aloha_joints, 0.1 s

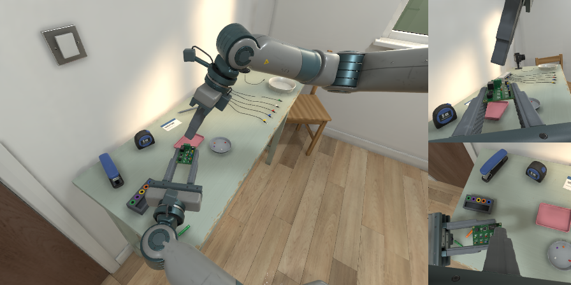R joints 61 27 -57 93 -124 85 44, 728 -104 1014, 34 24 -91, 20 -96 -18, 0. L joints 24 -10 2 70 78 -63 94, 725 -78 954, 43 -90 0, -90 -43 0, 44. Torso joints 822. Camera 453 230 1390, 37 -62 -69, -85 -53 3
[0.418, -0.174, 0.043, 1.229, 1.356, -1.106, 1.648, 0.34, 1.062, 0.476, -0.999, 1.630, -2.167, 1.480, 0.765, 0.00, 0.822]

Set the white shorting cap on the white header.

[0.417, -0.174, 0.044, 1.228, 1.357, -1.106, 1.646, 0.27, 0.976, 0.514, -0.846, 1.573, -2.114, 1.391, 1.004, 0.12, 0.822]
